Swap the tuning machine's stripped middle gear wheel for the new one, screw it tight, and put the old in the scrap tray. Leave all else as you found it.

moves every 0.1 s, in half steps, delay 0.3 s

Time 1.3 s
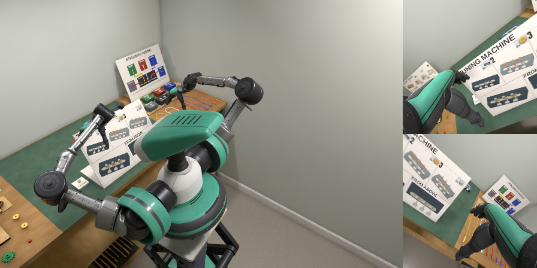C539 R480709566500600499415501553096t515488623i521606624m504606625r487607622l472604602e562642499 L398704486500600500585500448096t515512623i521394624m504394625r487393622l472396602e395681394

hold
Lm500502500
Li498500500m500519499r500511501l500502501
Li496500500m500544485r500542494l502524507
Li495500500m501554462r502563467l506554496
Lm502539457r503549448l507560468
Li498500500m502516471r502521458l505536455
Ll501509466
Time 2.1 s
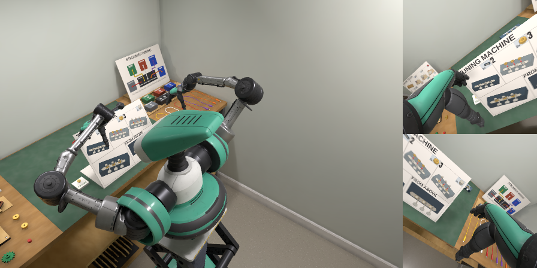C539 R480709566500600499415501553096t515488623i521606624m504606625r487607622l472604602e562642499 L398704486500600501585500448085t515512623i518395624m504430616r487425619l473413608e395681394

Lm500501494l500499485
Lm500500495r500500498
R500494500 L500494500r500500498
R502484499e501484497 L502484499r500500498l500500499e501506506
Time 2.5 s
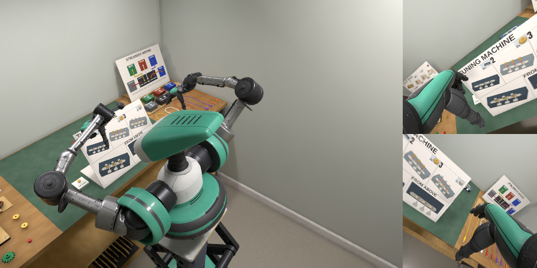C539 R480709566500600499415501553096t515488623i521606624m504606625r487607622l472604602e562642499 L398704486500600501585500448071t515512623i515395624m506456579r490461571l479462565e395681394

R502470499e501468497 L504470498r500500498e503504510
R502456499501500502500e501454497 L504458498501500502500e507492510
R503450496e501450497 L504450498r500499499e509482509
R502448499e501448497 L502446499r500499499e511476508
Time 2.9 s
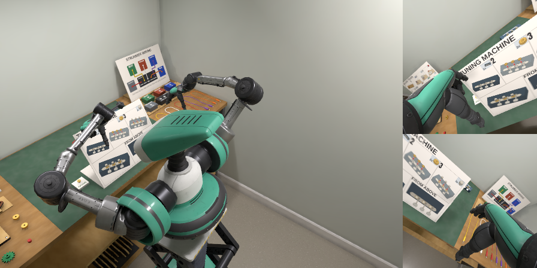C539 R480707566500600499415501553096t515488623i521606624m504606625r487607622l472604602e562641499 L398703486500600501585500448072t515512623i515394624m506456574r490461568l478461561e395681395

R500452500e497448499 L500450500e510474506
R498456501e498450501 L498456501e509472505
R498458501e498452501 L497460499e510470502
R500462500e498454501 L500462500e510472502
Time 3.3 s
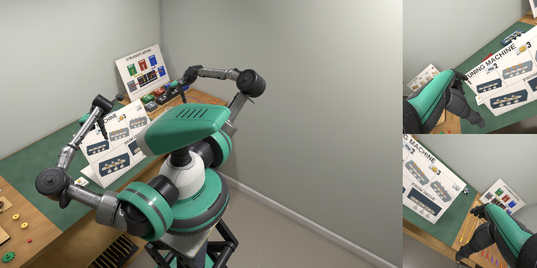C539 R481697566500600499415500553096t515488623i521606624m504606625r487607622l472604602e562631498 L399692486499600501585501448072t515512623i515394624m506456574r490460567l478461560e397678397

R499460498e498454501 L500460500e509472505
R499458498e498454501 L500460500e509472505
R500458500e498454501 L500460500e508470503
R500462500e498454501 L500462500e508472503
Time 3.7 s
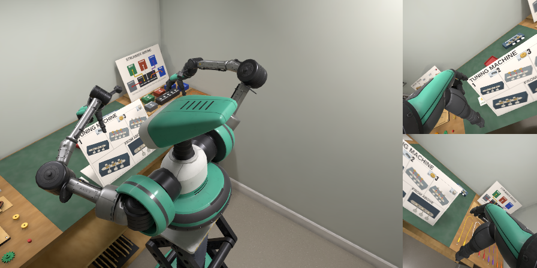C539 R480688566500600499415500553096t515488623i521606624m504606625r487607622l472604602e561621499 L399683486499600501585501448072t515512623i515394624m506456574r490460566l478461560e399672398

R500460500e498454501 L498460501e509472505
R498460501e497454504 L498460501e507474505
R498458501e496454502 L500460500e508476507
R500462500e496454502 L500462500e509478509
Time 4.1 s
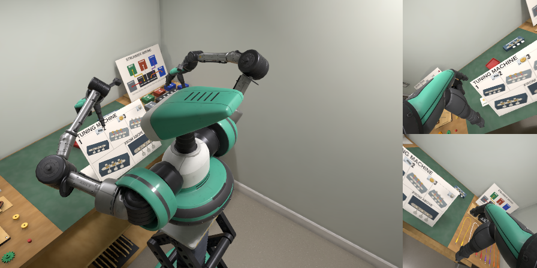C539 R480678566500600499415500553096t515488623i521606624m504606625r487607622l472604602e561609499 L399674486499600501585501448072t515512623i515394624m506456574r490460566l478461560e401664399

R500470500e497456504 L498470501499500498500e508484507
R500482500499500498500e498468505 L498484501e508496507
Le504508505
hold
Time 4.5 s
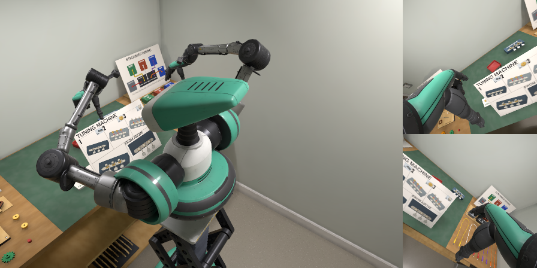C539 R480671566500600499415500553096t515488623i521606624m504606625r487607622l472604602e560602499 L398666486499600501585501448072t515512623i515394624m506456574r490460566l478461560e402660400

hold
hold
hold
L502496499 B500500499
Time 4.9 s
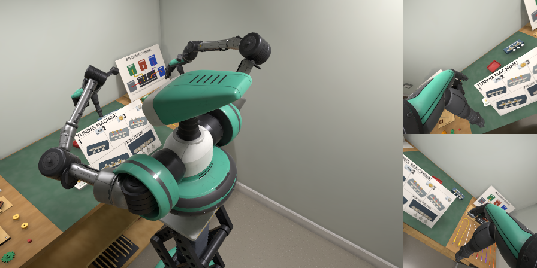C539 R480669566501600499415501553096t515488623i521606624m504606625r487607622l472604602e560597500 L398665486500600500585500448072t515512623i515394624m506456574r490460566l478461560e403660401

B501499493
B503498484
B505496474
B506495465
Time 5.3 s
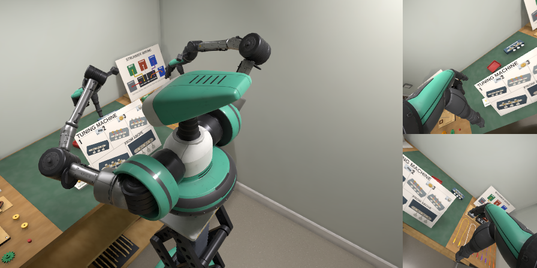C539 R480669566500600499415501553096t515488623i521606624m504606625r487607622l472604602e560598500 L398664486500600500585500448072t515512623i515394624m506456574r490460566l478461560e403660402

B507493456
R501500502 B508492448
B510491441
B511490434
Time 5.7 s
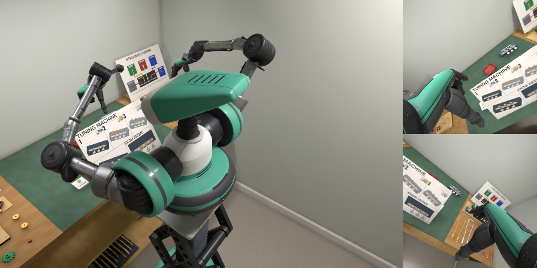C539 R492669570500600499420501560096t515488623i521606624m504606625r487607622l472604602e567598497 L403664498500600500580500440072t515512623i515394624m506456574r490460566l478461560e401660415

B511488428
B512488423
B513488419
B513487417
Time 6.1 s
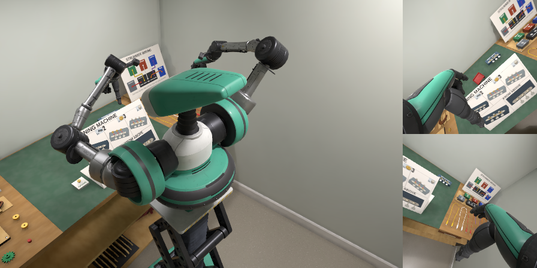C539 R518668575500600499432501573096t515488623i521606624m504606625r487607622l472604602e579598489 L418664520500600500568500427072t515512623i515394624m506456574r490460566l478461560e401660441

B513486416
B514487416
B514487417
B513487419
